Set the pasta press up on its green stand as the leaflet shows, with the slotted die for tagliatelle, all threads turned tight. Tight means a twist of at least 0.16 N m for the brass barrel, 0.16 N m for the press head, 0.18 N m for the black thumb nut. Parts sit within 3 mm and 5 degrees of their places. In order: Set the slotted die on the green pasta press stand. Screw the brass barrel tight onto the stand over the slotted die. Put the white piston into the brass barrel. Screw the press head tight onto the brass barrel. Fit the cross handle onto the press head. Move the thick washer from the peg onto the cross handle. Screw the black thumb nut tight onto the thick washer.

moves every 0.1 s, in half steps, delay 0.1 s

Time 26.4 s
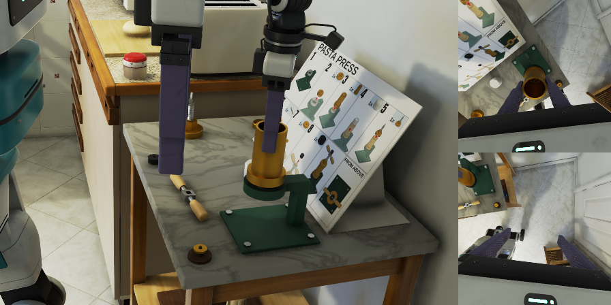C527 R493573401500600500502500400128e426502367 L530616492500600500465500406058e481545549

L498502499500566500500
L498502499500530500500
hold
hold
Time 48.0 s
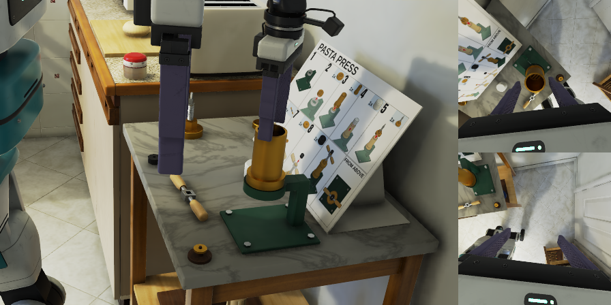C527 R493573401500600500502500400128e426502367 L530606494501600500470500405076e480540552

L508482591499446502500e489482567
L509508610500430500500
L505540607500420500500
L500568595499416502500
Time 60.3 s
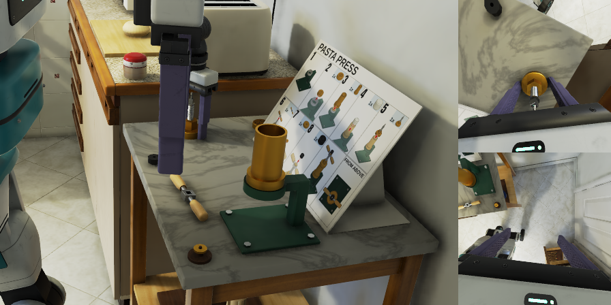C527 R493573401500600500502500400128e426502367 L490662595500600500424500565068e431554618

L500500500500500500492
hold
hold
L501488498
L502474494
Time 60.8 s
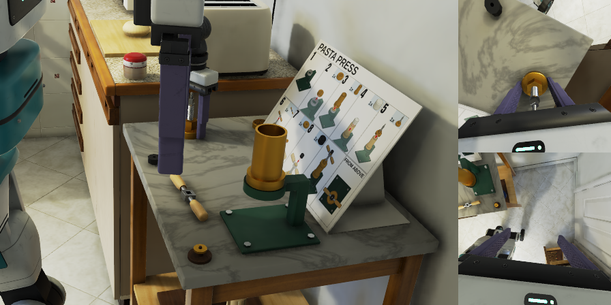C527 R493573401500600500502500400128e426502367 L490662595500600500424500565067e431554618

L513454474
L523440452
L533436428
L539438413e552478476
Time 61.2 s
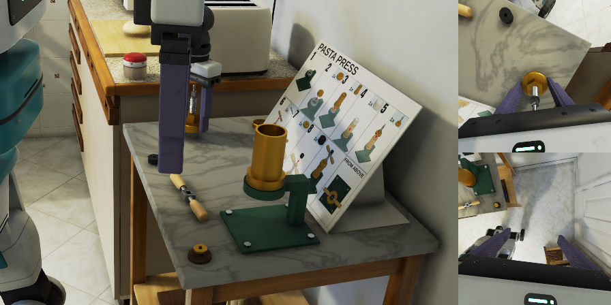C527 R493573401500600500502500400128e426502367 L495651585500600500424500564067e434551617

L540436407e557474471
L539434407e561474464
L536434408500494500500e560472460
L536434408498486499500
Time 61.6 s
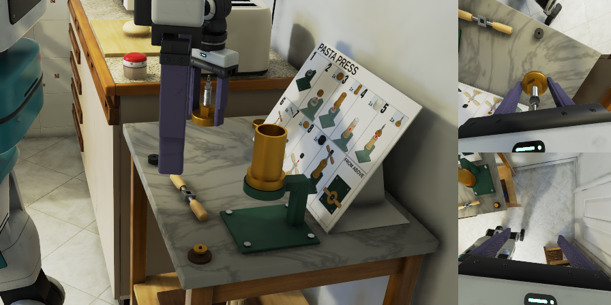C527 R493573401500600500502500400128e426502367 L502639567500600501423500564067e448545609

L536432408498476499500
L536432408500468500500
L534432408500460500500
L534432408500456500500
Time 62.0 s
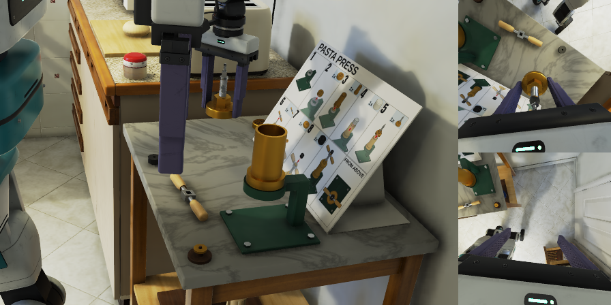C527 R493573401500600500502500400128e426502368 L510624547499600500412499547067e460539597

L532434407500454500500
L533436405501452498500e542464424
L535440404499452498500e540464415
L536448400499452498500
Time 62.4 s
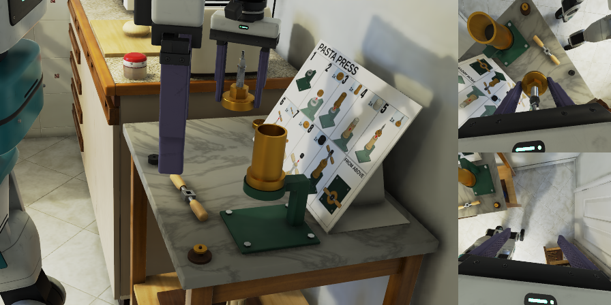C527 R493573401500600500502500400128e426502368 L518610526499600501401499512067e471532579

L534458399501456498500
L534470401500460500500
L531484411498468499500
L527498426499476498500
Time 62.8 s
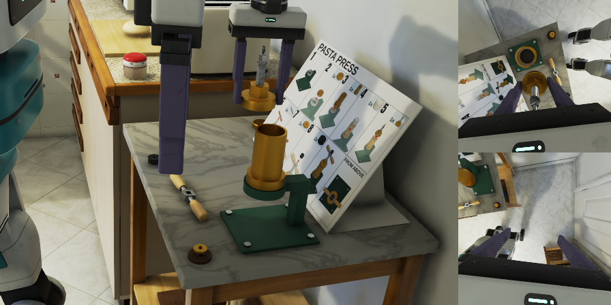C527 R493573401500600500502500400128e426502368 L527602501499600500403499476067e477530557

L520512445499482498500
L514520462501488498500
L509520482501494498500
L503514495
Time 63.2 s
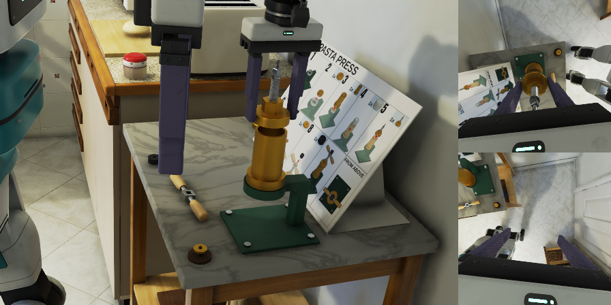C527 R493573401500600500503500400128e426502368 L530606492499600501406500467067e479533547

hold
L499500502
hold
hold
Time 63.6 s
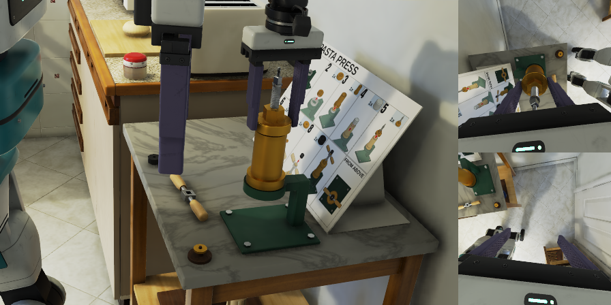C527 R493573401500600500502500400128e426502367 L530607492500600500406500466067e479534547

hold
L500500500500516500500
L500502500500532500500
L498502499500536500500
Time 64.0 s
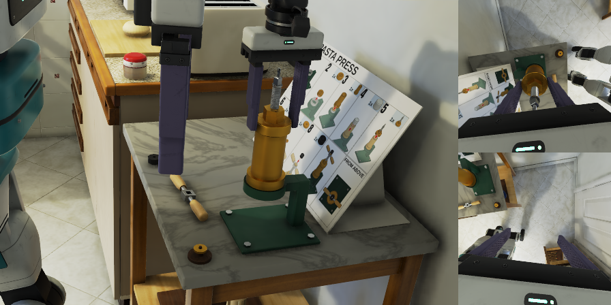C527 R493573401500600500502500400128e426502367 L530608492500600500403500475067e479534547

L498500501500538500500
L500498500500538500500
L500498500500534500500
L498500499500520500500
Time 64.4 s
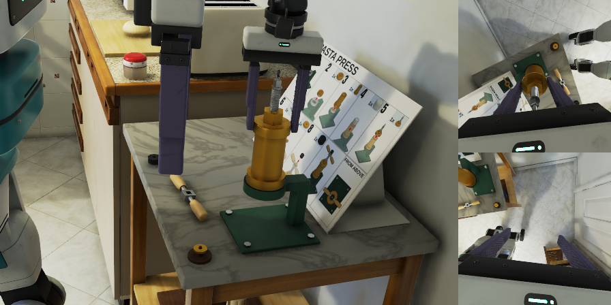C527 R493573401500600500502500400128e426502367 L530609492500600500400500503067e480535547

L500500500
L500498500
L500498500500500500500
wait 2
L500498500500546500500
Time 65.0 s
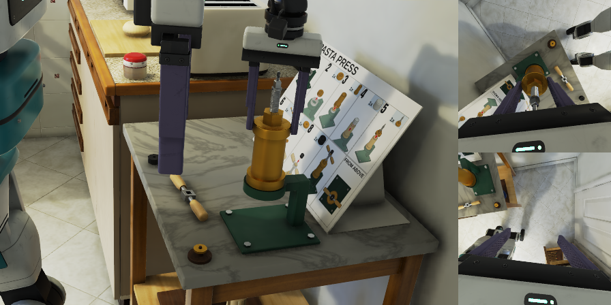C527 R493573401500600500502500400128e426502367 L530609492500600500400500509067e480536547

L500498500500590500500
L500498500500602500500
L500498500500604500500
L500498500500604500500
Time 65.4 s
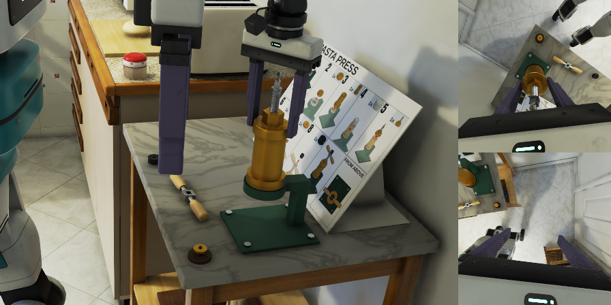C527 R493573401500600500502500400128e426502367 L530609492500600500433500575067e480537548

L500498500500604500500
L500498500500604500500
L500498500500604500500
L500498500500604500500
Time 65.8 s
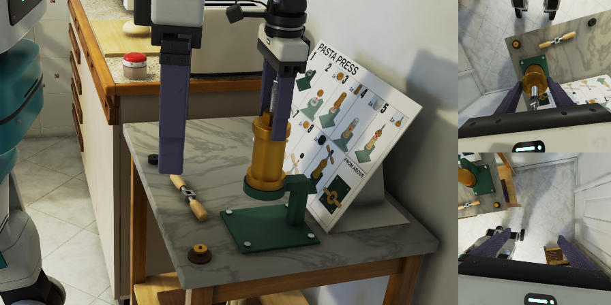C527 R493573401500600500502500400128e426502367 L530609492500600500508500600067e480539549

L500498500500604500500
L500498500500604500500
L500498500500604500500
L500498500500604500500
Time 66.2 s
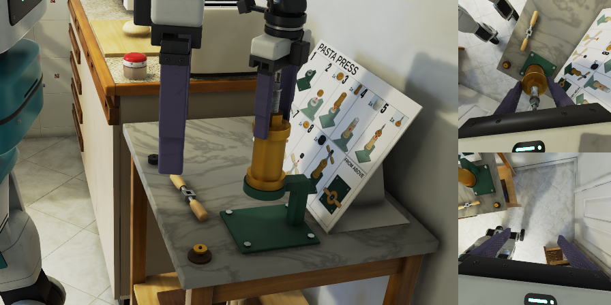C527 R493573401500600500502500400128e426502367 L530609492500600500571500571067e480541549

L500498500500604500500
L500498500500604500500
L500498500500604500500
L500498500500604500500
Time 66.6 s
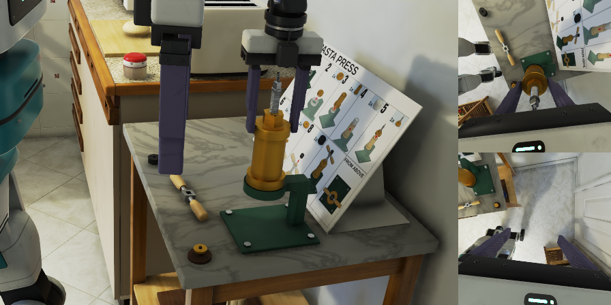C527 R493573401500600500502500400128e426502367 L530609492500600500599500488067e480542549

L500498500500604500500
L500498500500604500500
L500498500500604500500
L500498500500604500500
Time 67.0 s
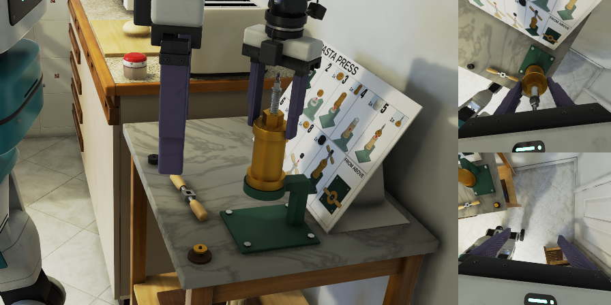C527 R493573401500600500502500400128e426502367 L530610492500600500560500420067e481543549

L500498500500604500500
L500498500500604500500
L500498500500604500500
L500498500500604500500
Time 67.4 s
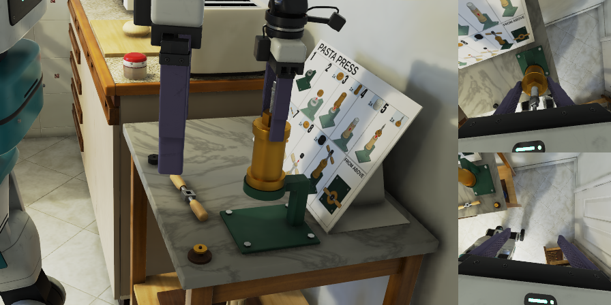C527 R493573401500600500502500400128e426502367 L530610492499600500494500400067e481544549

L500502500500598500510
L500502500500566500500
L500502500500530500500
hold
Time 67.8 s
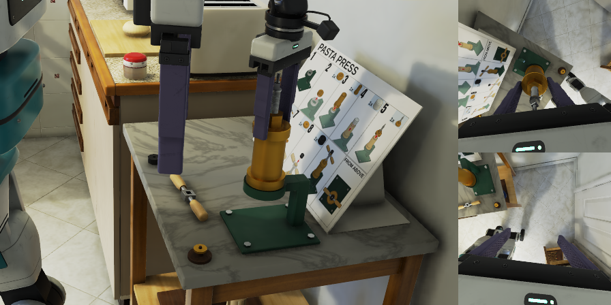C527 R493573401500600500502500400128e426502367 L530610492500600500437500422077e481545548

hold
L498500499500500500500
hold
hold
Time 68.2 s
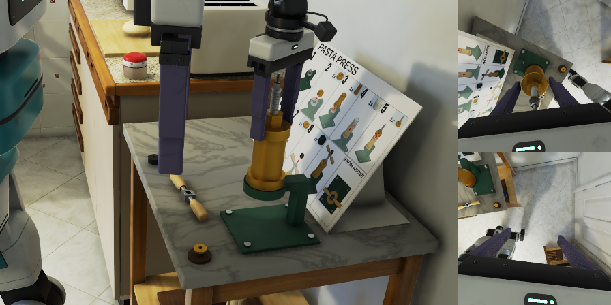C527 R493573401500600500502500400128e426502367 L530610492500600500437500423077e481545548

hold
L500500500500454500500e497490503
L500500500500408500500
L500498500500394500500
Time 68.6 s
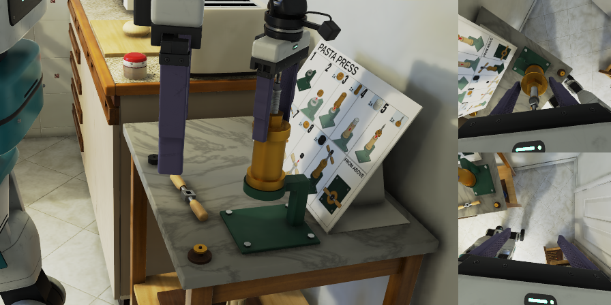C527 R493573401500600500502500400128e426502367 L530610492500600500467500406077e481543549

L500500500500394500500
L500500500500394500500
L500500500500392500500
L500500500500392500500
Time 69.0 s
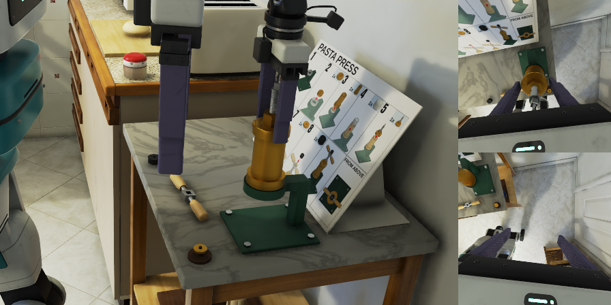C527 R493573401500600500502500400128e426502367 L530610492500600500556500417077e481543548

L500500500500394500500
L500500500498394499500
L500500500498394499500
L502498501500394500500
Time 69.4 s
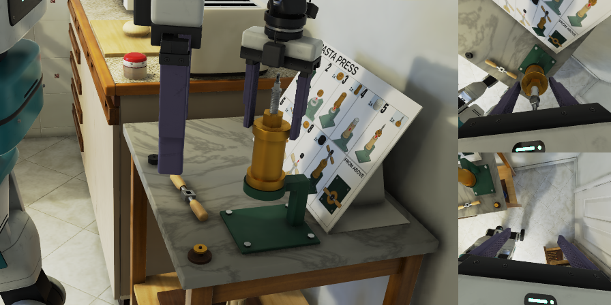C527 R493573401500600500502500400128e426502367 L530610492500600499597500475077e480542549

L502498501500394500500
L500500500500394500500
L500500500500392500500
L500500500500392500500
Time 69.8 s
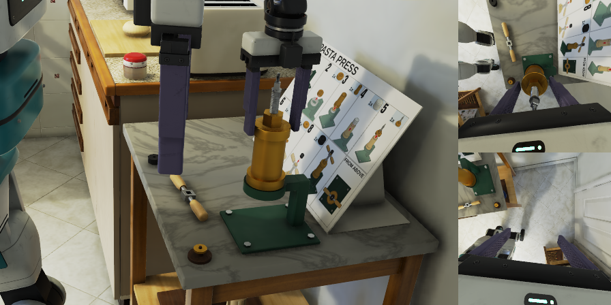C527 R493573401500600500502500400128e426502367 L530610492500600500584500555077e480541549

L500500500500394500500
L500500500500394500500e498488499
L500500500500394500500
L500500500500394500500
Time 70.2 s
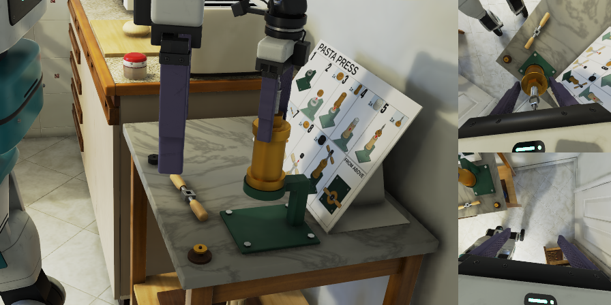C527 R493573401500600500503500400128e426501367 L530610492500600500517500599077e480539548

L500500500500394500500
L500498500500392500500
L498500499500392500500
L500500500500394500500
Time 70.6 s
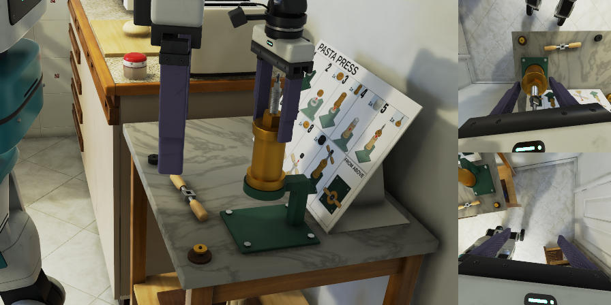C527 R493573401500600500502500400128e426502367 L530610492500600500431500572077e480538548

L500500500500394500500
L500500500500394500500
L500500500500394500500
L500498500500394500500
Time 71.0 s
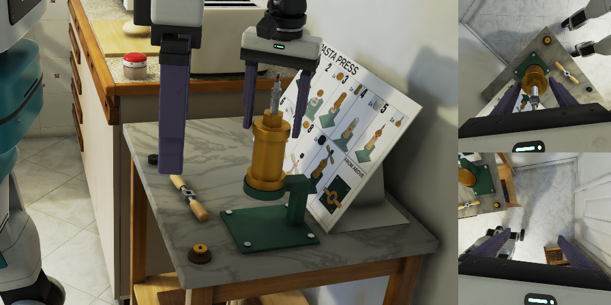C527 R493573401500600500502500400128e426502367 L530610492500600500400500508077e480536548

L500500500500400500492
L500500500500434500500
L500500500500470500500
L500500500500490500500
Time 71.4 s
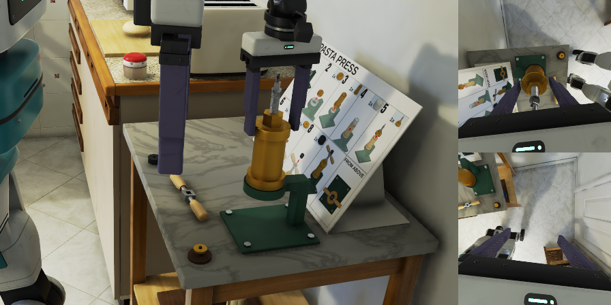C527 R493573401500600500502500400128e426502367 L530610492500600500409500458069e480535547

L500500500500498500492
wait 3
L500500500500500500492
hold
hold
L500500500500546500500
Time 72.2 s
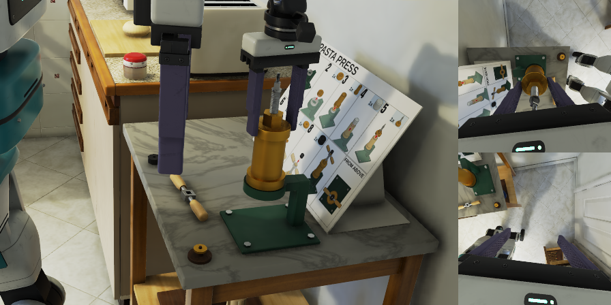C527 R493573401500600500502500400128e426502367 L530610492500600500408500461068e480535547

L500500500500592500500
L500500500500606500500
L500500500500606500500
L500500500500606500500
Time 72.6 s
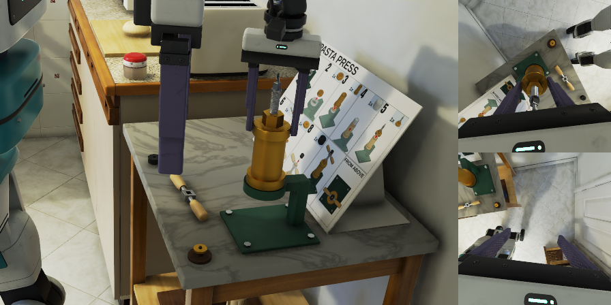C527 R493573401500600500502500400128e426502367 L530610492500600500405500531068e480537548

L500500500500606500500
L500500500500606500500
L500500500502606501500
L500500500502606501500
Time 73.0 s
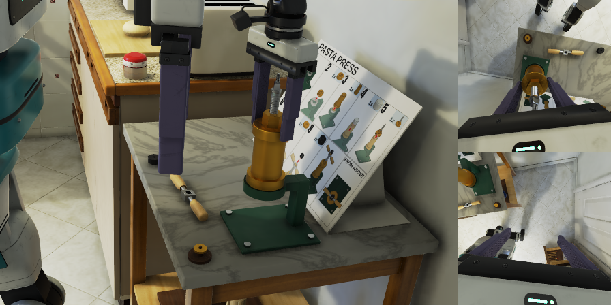C527 R493573401500600500502500400128e426502367 L530610492500600500458500591068e480539549

L500500500502608501500
L500500500502608501500
L500500500502606501500
L500500500502606501500e499498498
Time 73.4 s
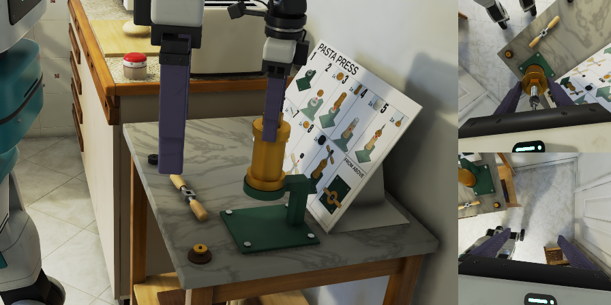C527 R493573401500600500502500400128e426502367 L530610492500600500539500592068e480541549

L500500500500606500500
L500500500501606498500
L500500500501608498500
L500500500501608498500
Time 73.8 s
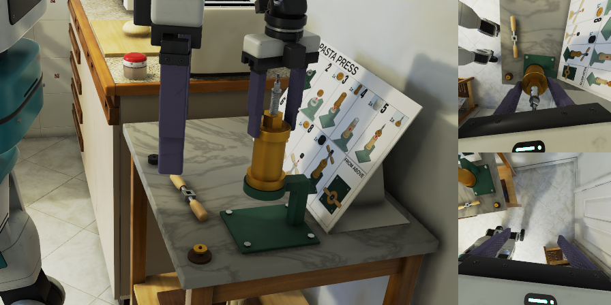C527 R493573401500600500502500400128e426501367 L530610492500600499594500534068e480541549

L500500500501606498500
L500500500501606498500
L500500500501606498500
L500500500501606498500
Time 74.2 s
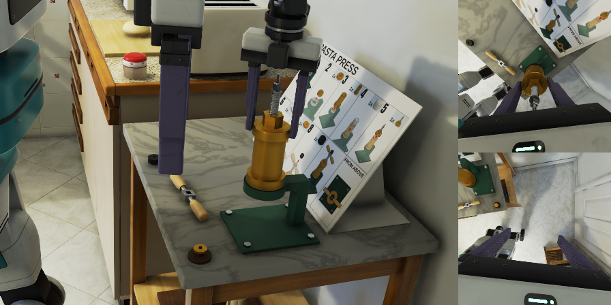C527 R493573401500600500502500400128e426501367 L530610492499600500589500454068e481542549

L500500500501608498500
L500500500500608500500
L500500500500606500500
L500500500500606500500
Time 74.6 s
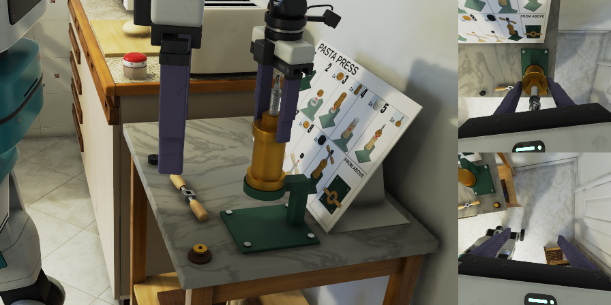C527 R493573401500600500502500400128e426501367 L530610492500600500526500403068e481543549

L500500500500606500500
L500500500500606500500
L500500500500600500510
L500500500500568500500
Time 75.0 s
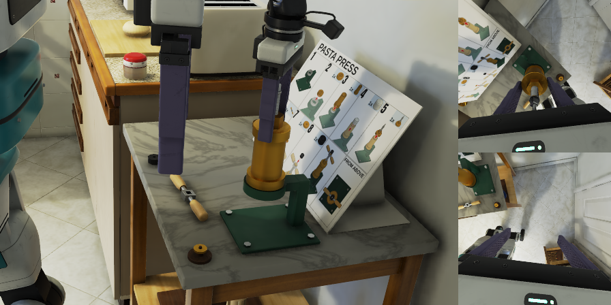C527 R493573401500600500502500400128e426501367 L530610492500600500448500414068e481544549

L500500500500530500500
L500500500500510500500
hold
hold
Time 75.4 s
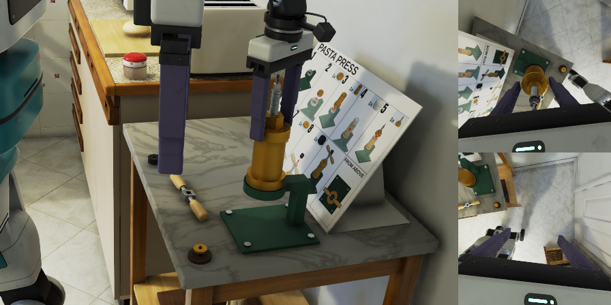C527 R493573401500600500502500400128e426501367 L530610492500600500437500423078e481544549

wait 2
L500500500500454500500
L500500500500408500500
L500500500500394500500
L500500500500392500500
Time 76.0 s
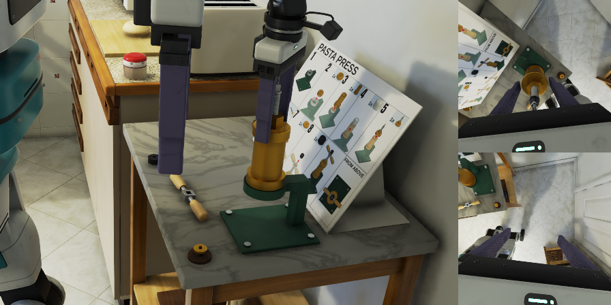C527 R493573401500600500502500400128e426501367 L530610492500600500477500403078e481544549

L500498500498392499500
L500498500498394499500e499490504
L500500500500394500500
L501500498500394500500
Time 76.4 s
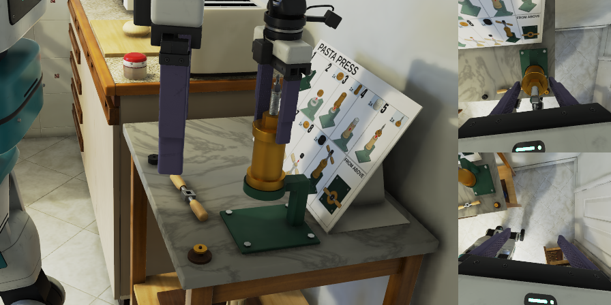C527 R493573401500600500502500400128e426502367 L530610492500600500564500424078e481543549

L501500498500394500500
L500500500500394500500
L499500502498394499500
L499500502498392499500
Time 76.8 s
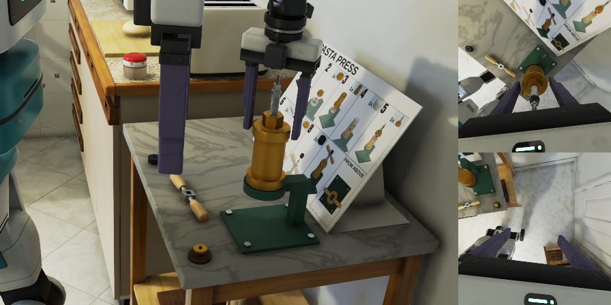C527 R493573401500600500502500400128e426502367 L530610492500600500600500495078e480542549

L500500500500392500500
L501500498500394500500
L500500500500394500500
L499500502500394500500
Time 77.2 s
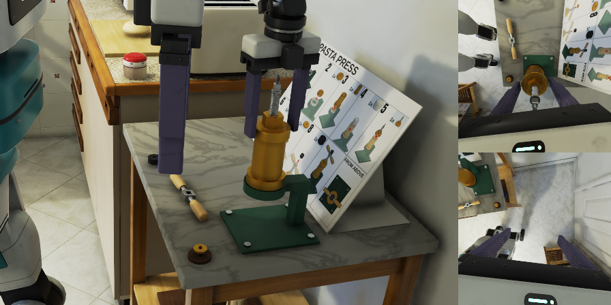C527 R493573401500600500502500400128e426502367 L530610492500600500578500563078e480541549

L500500500500394500500
L500500500500394500500e499490498
L500500500500394500500
L500500500500394500500
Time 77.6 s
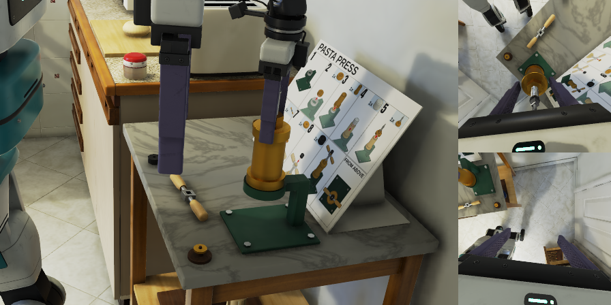C527 R493573401500600500502500400128e426502367 L530610492500600500496500600078e480539548

L500500500500394500500
L500500500500394500500
L500500500500392500500
L500500500500392500500
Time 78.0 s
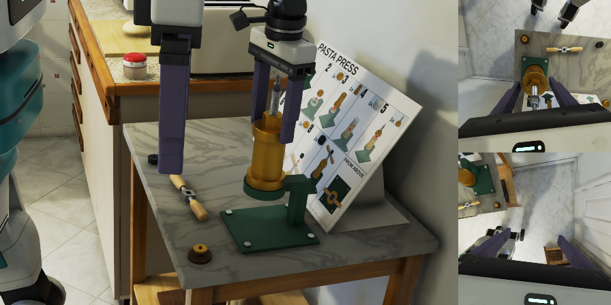C527 R493573401500600500502500400128e426502367 L530610492500600500431500572078e480538548

L500500500500394500500
L500500500500394500500
L500500500500394500500
L498500499500400500492e497482495
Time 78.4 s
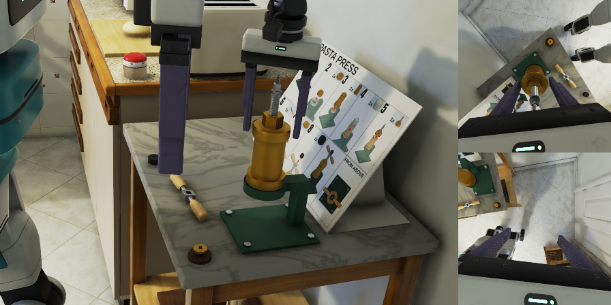C527 R493573401500600500502500400128e426502367 L530610492500600500400500498078e480537548

L498500499500434500500
L500498500500470500500
L500500500
L500500500500498500500
